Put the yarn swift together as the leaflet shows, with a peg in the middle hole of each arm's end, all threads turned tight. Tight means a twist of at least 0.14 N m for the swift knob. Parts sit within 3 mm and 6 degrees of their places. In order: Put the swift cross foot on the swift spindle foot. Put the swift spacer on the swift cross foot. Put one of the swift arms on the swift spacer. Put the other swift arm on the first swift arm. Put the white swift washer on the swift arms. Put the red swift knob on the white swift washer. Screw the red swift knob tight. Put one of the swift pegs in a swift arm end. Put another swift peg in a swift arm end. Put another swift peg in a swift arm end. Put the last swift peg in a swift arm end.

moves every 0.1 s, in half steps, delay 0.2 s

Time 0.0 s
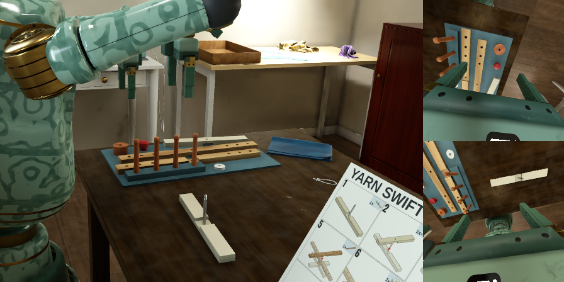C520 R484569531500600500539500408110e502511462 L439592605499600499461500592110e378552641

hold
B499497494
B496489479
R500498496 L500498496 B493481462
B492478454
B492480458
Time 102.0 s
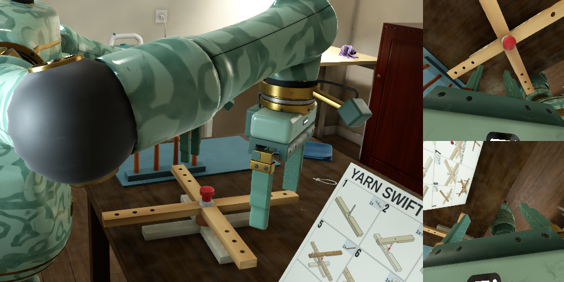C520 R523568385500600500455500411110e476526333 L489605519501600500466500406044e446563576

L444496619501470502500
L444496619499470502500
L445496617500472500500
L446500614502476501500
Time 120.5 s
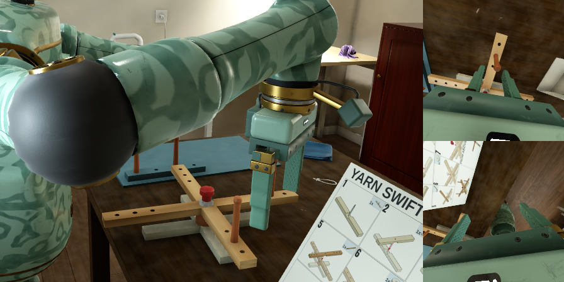C520 R523568385500600500455500411110e476526333 L538600518500600500539500408038e472556550

L384498559
L384502559
L384504557
L384506559
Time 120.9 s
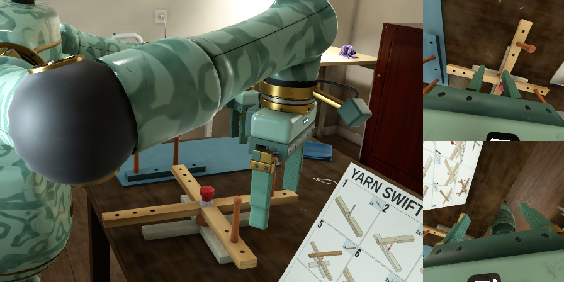C520 R523568385500600500455500411110e476526333 L515598530502600500540499408038e454557572

L384508559
L384510559
L384512557
L384514557501500502500
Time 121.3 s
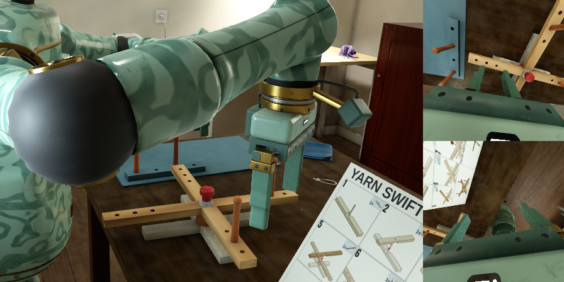C520 R523568385500600500455500411110e476526333 L491599542501600500540499408038e430556587

L384516557
L389520556
L398522553
L423522539
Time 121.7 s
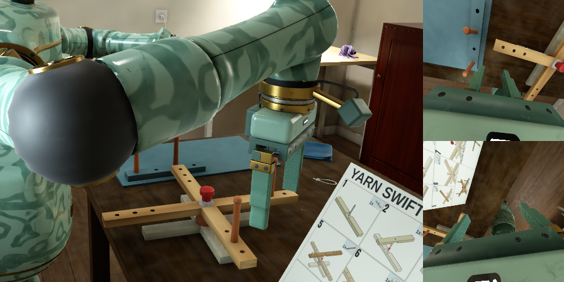C520 R523568385500600500455500411110e476526333 L470602553501600500540500408038e409551592

L452520524
L478514513
hold
L498500501
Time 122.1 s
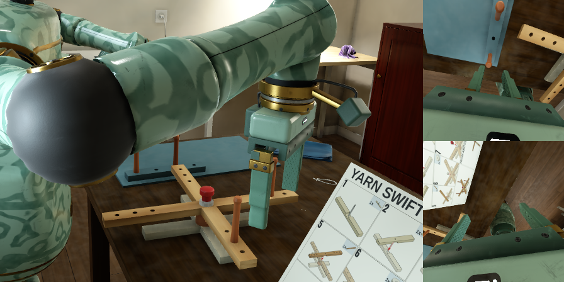C520 R523568385500600500455500411110e476526333 L453607561500600500540500408038e388540591

hold
L498502499
L499518504500502500500
L498538508
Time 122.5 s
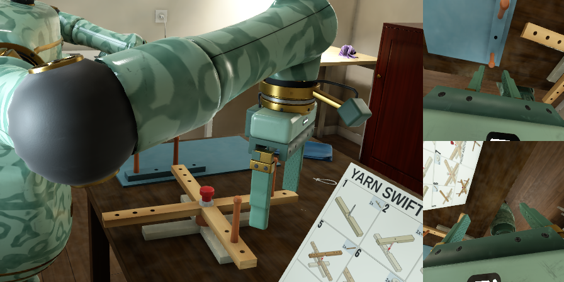C520 R523568385500600500455500411110e476526333 L453607562500600500540500408038e388539591

L500556508
L499562504
L499554502
L500540500
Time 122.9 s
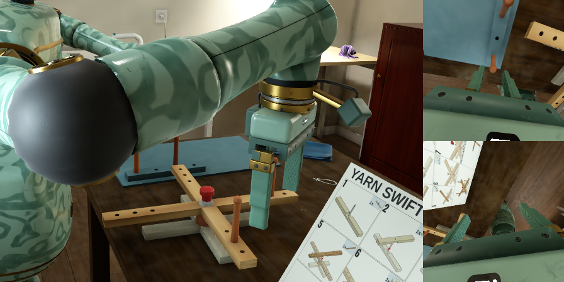C520 R523568385500600500455500411110e476526333 L453616563500600500539500408038e389542591

L500522500
hold
hold
hold
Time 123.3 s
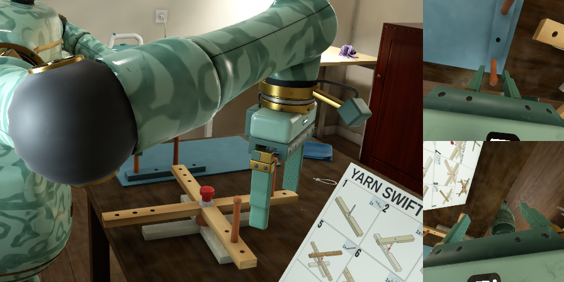C520 R523568385500600500455500411110e476526333 L453624563500600500539500408038e391544592

hold
L500498500500500500470
hold
hold
hold
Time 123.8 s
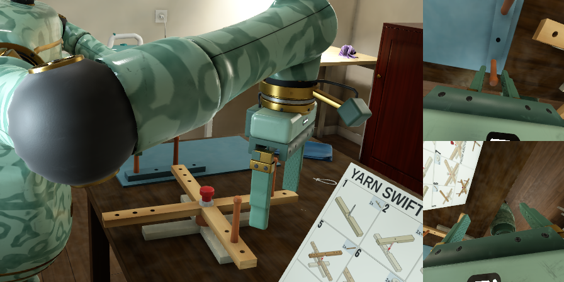C520 R523568385500600500455500411110e476526333 L453624563500600500539500408016e391544592

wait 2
L498476499
L501454496
L513446485
L528450468
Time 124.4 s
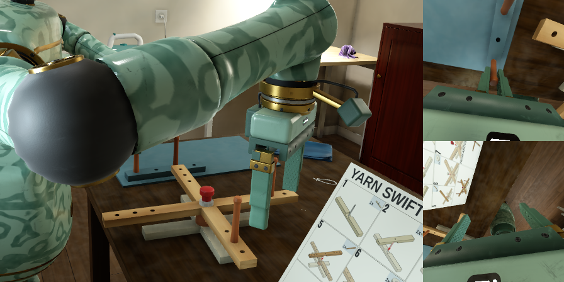C520 R523568385500600500455500411110e476526333 L453620563500600500539500408015e390542591

L550464441
L564478418
L565486400e623566491
L557488391
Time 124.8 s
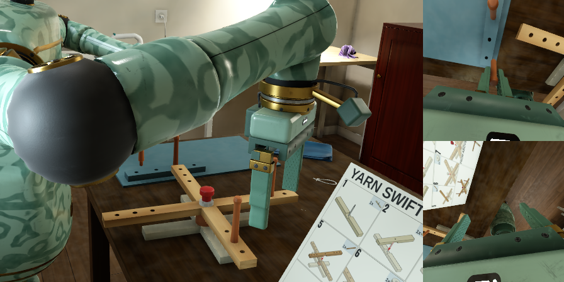C520 R523568385500600500455500411110e476526333 L460611554500600500539500408015e403552592

L544488386
L533488382
L517486378
L503486376
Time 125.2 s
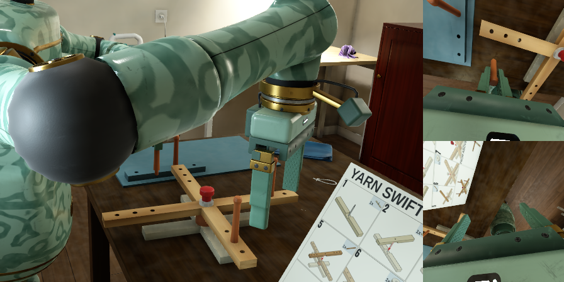C520 R523568385500600500455500411110e476526333 L471609531500600501539501408015e430560585

L486486380
L473486380
L465490388
L461496402
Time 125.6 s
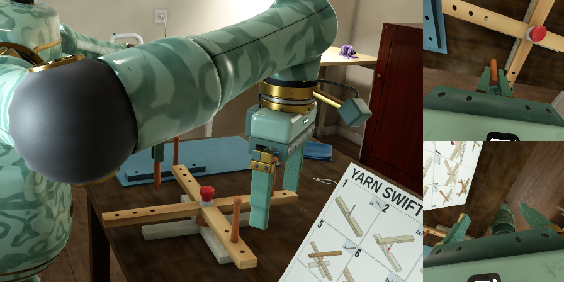C520 R523568385500600500455500411110e476526333 L471606505500600501539501408015e454560571

L466508428
L478518459
L490514483496498501500e501524488
Le496516499
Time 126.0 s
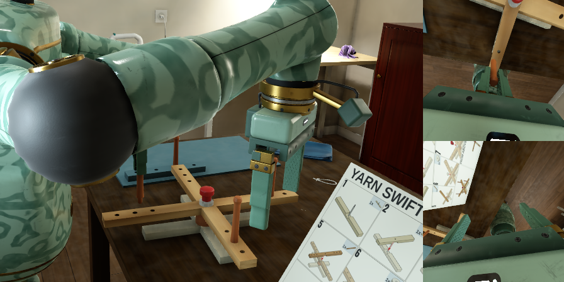C520 R523568385500600500455500411110e476526333 L464606487500600502538501408015e466559558

L498500499
hold
hold
L497500503
L496502505
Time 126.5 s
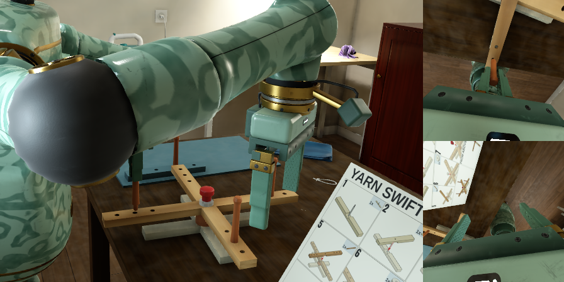C520 R523568385500600500455500411110e476526333 L464608486500600500539500408015e466561558

L497506503
L498510499
L498512499
L498510499
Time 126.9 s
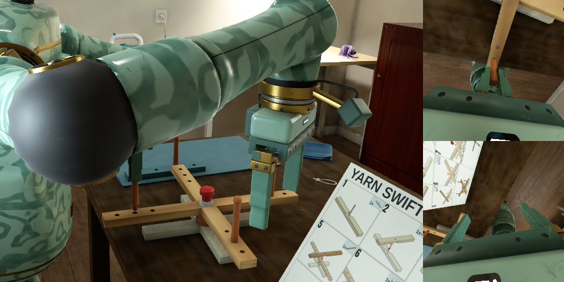C520 R523568385500600500455500411110e476526333 L463609486500600500539500408015e465563558

L500510500
L500510500
L499512502
L499510502
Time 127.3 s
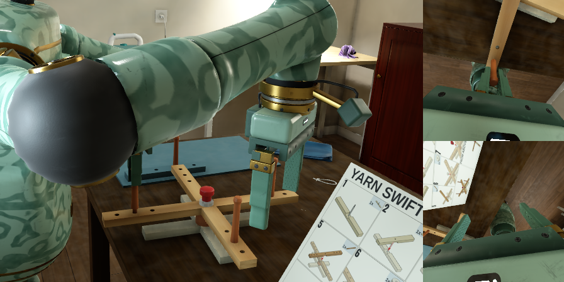C520 R523568385500600500455500411110e476526333 L463611486500600500539500408015e464565558

L500506500
hold
hold
hold
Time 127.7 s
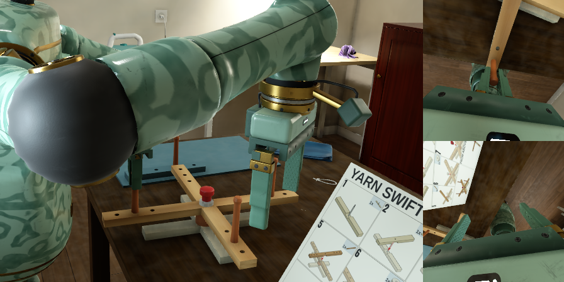C520 R523568385500600500455500411110e476526333 L463613486500600500539500408015e463566558

L498498499500500500523
hold
hold
hold
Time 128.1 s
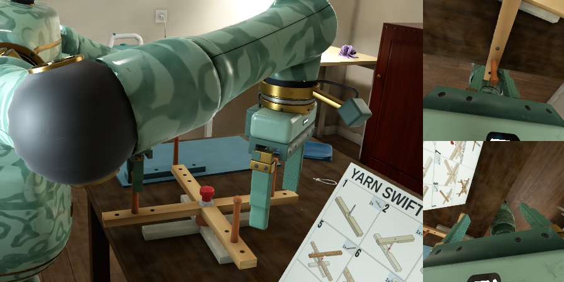C520 R523568385500600500455500411110e476526333 L463613486500600500539500408038e464566558

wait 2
L500478500
L499456502
L505438512e510446509
L511434526e497444524
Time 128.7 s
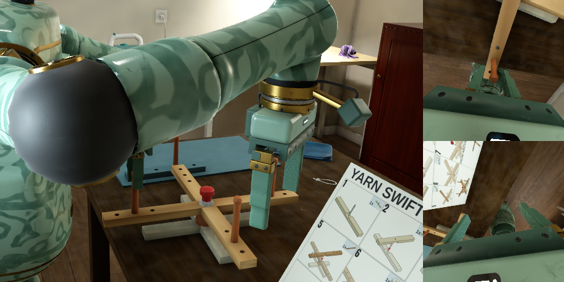C520 R523568385500600500455500411110e476526333 L463608487500600500539500408038e465562558

L526450555e470462550
L538472581e441484569
L543488599e423500574
L542496609502500501500e416506570
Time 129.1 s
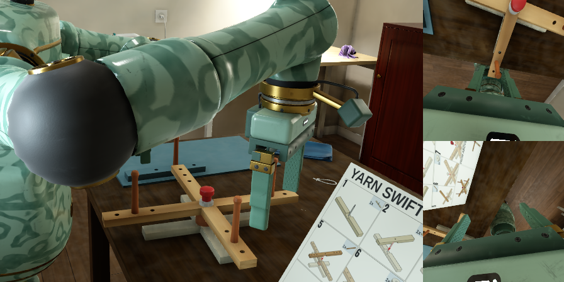C520 R523568385500600500455500411110e476526333 L469598497500600499539500408038e459554568

L537500612
L534502615
L529506618
L523508619
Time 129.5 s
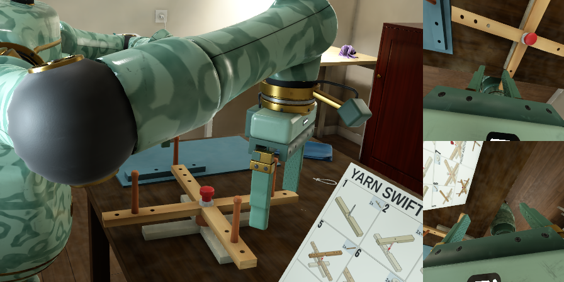C520 R523568385500600500455500411110e476526333 L477598520499600499539500408038e441555582

L517510619
L513512618502500499500
L507514618
L501516616
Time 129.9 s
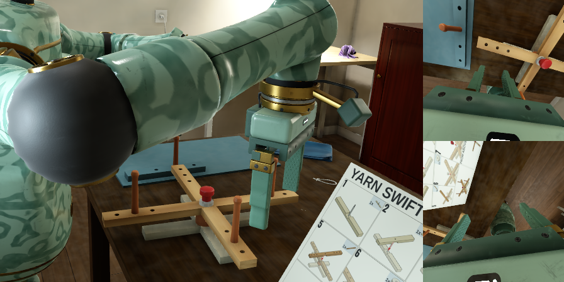C520 R523568385500600500455500411110e476526333 L481600545500600499539500408038e424555589

L496518611
L495522600
L494522575
L495520546
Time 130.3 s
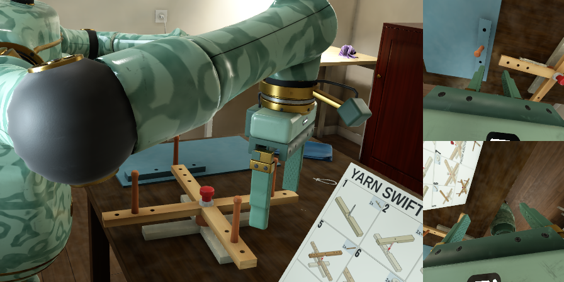C520 R523568385500600500455500411110e476526333 L481604569500600500539500408038e413554591

L499512520
L498504506
hold
hold
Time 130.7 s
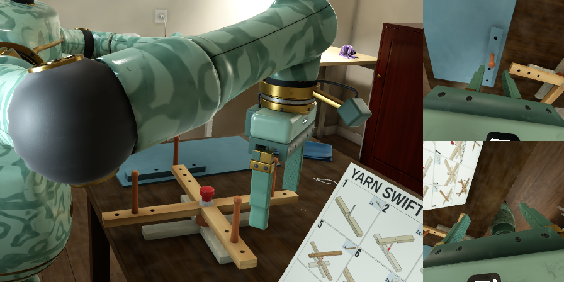C520 R523568385500600500455500411110e476526333 L481607575500600500539500408038e410554591

L499520502
L497542503
L497558503
L499564504
L499558502500502500500
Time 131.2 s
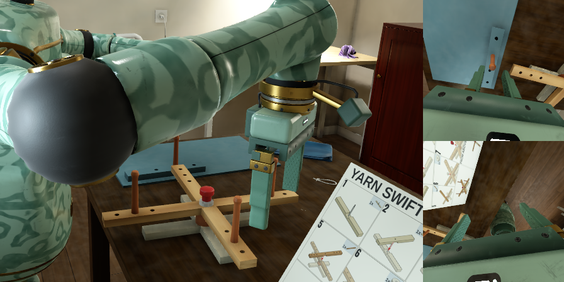C520 R523568385500600500455500411110e476526333 L480613576500600500539500408038e410556591

L498542499
L498520499
hold
L500500500
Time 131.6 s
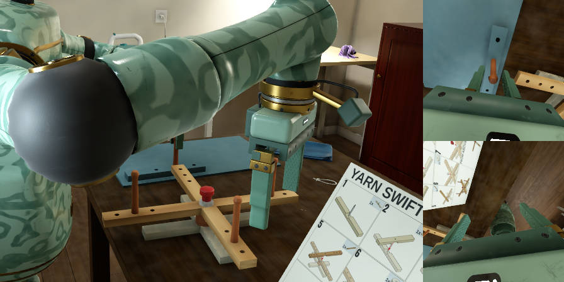C520 R523568385500600500455500411110e476526333 L480624576500600500538500408038e410559590

hold
L500500500500500500470
L498498499
hold
hold
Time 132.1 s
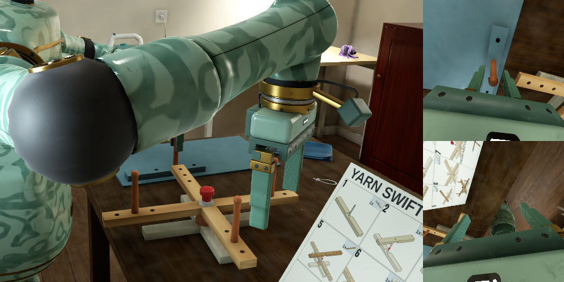C520 R523568385500600500455500411110e476526333 L480624576500600500538500408021e410560590

hold
hold
L500480500
L501460498
L502438486
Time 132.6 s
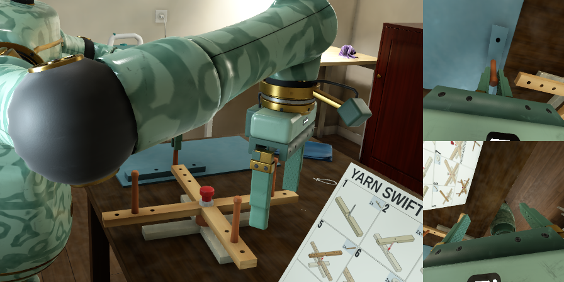C520 R523568385500600500455500411110e476526333 L480622576500600500538500408015e410559590

L506426471
L514428444
L518438420
L522456405500498500500
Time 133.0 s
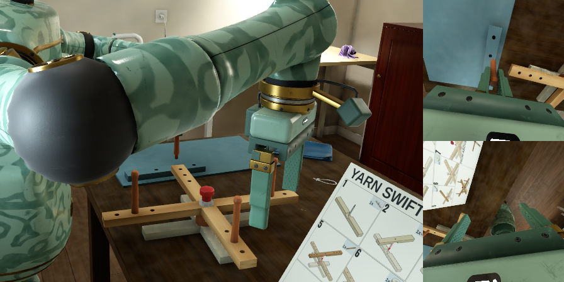C520 R523568385500600500455500411110e476526333 L482608569500600500538500408015e413556591

L524474399
L523496403
L519514416
L512524441
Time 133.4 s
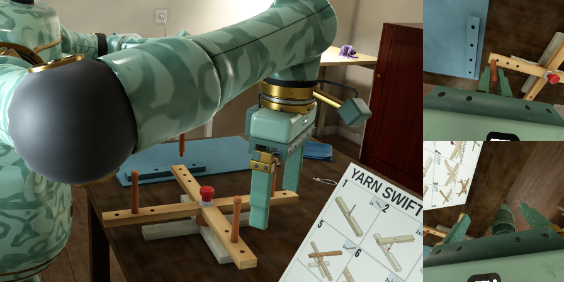C520 R523568385500600500455500411110e476526333 L486602549500600501539501408015e426557588

L507526469
L501518488
hold
hold
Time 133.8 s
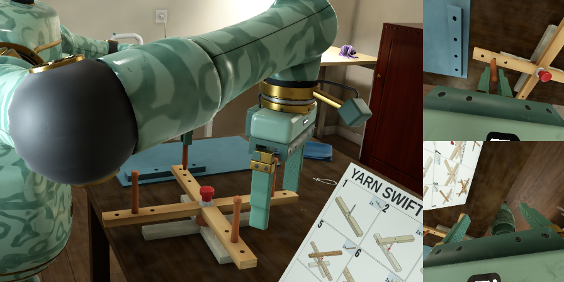C520 R523568385500600500455500411110e476526333 L488607541500600500539500408015e432561585

hold
L498502499
L499506498
L501508498
L501510498
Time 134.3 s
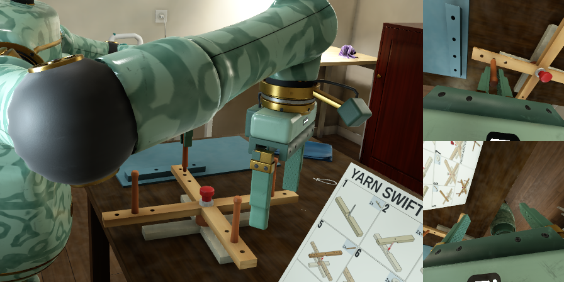C520 R523568385500600500455500411110e476526333 L488608541500600500539500408015e432561585

L500512500
L498510499
L498510499
L500510500
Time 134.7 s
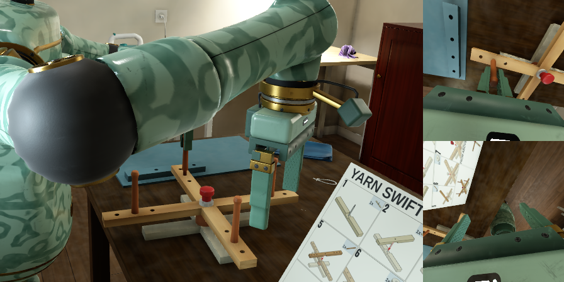C520 R523568385500600500455500411110e476526333 L488610540500600500539500408015e431563584

L502510501
L504510501
hold
L500502500
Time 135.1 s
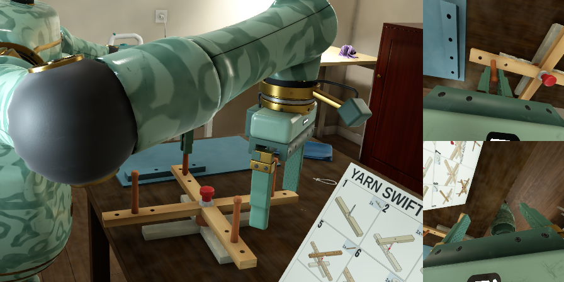C520 R523568385500600500455500411110e476526333 L489613540500600500539500408015e431564584

hold
hold
L498500501500500500523
hold
hold
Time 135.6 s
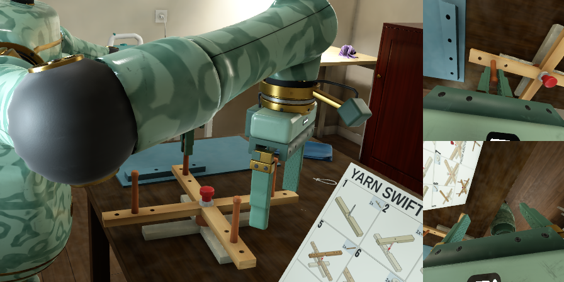C520 R523568385500600500455500411110e476526333 L489613541500600500539500408015e431564584

hold
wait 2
L500478500
L498454499
L496428501
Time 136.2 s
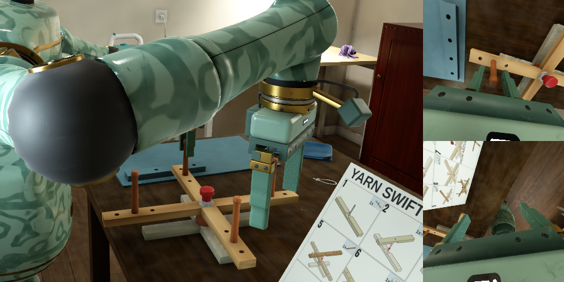C520 R523568385500600500455500411110e476526333 L489612541500600500539500408038e431563584

L487414503
L459420512
L431432522
L415442528
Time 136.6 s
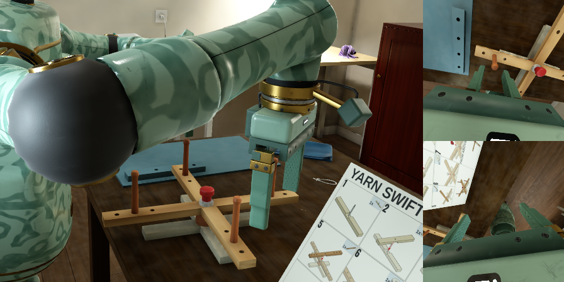C520 R523568385500600500455500411110e476526333 L487598541501600500539500408038e432556586

L415448528
L434460521
L457474513
L479488507
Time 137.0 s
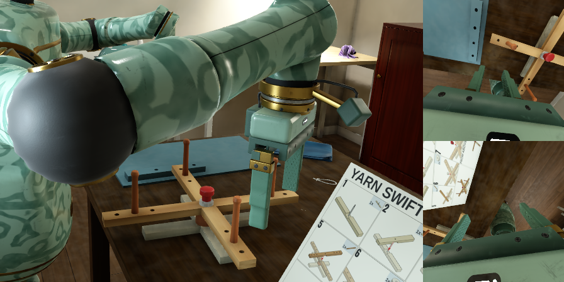C520 R523568385500600500455500411110e476526333 L469585547501600500539500408038e414545592

hold
hold
hold
L498500499
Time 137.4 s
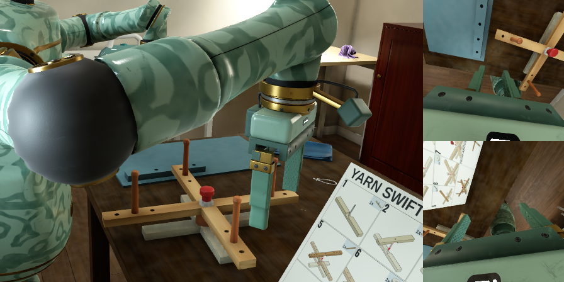C520 R523568385500600500455500411110e476526333 L466583548500600500539500408038e411544592

hold
hold
hold
hold
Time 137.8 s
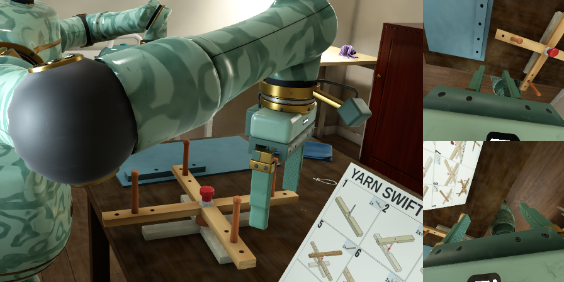C520 R523568385500600500455500411110e476526333 L466583548500600500539500408038e411544592

hold
hold
hold
hold
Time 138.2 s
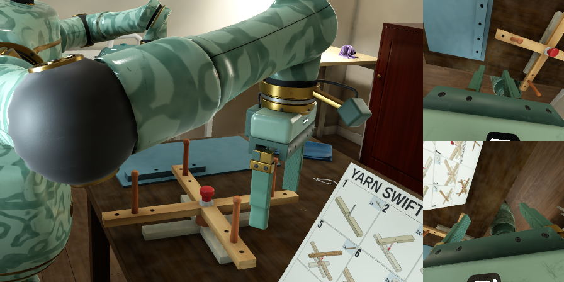C520 R523568385500600500455500411110e476526333 L466584548500600500539500408038e411544592

done
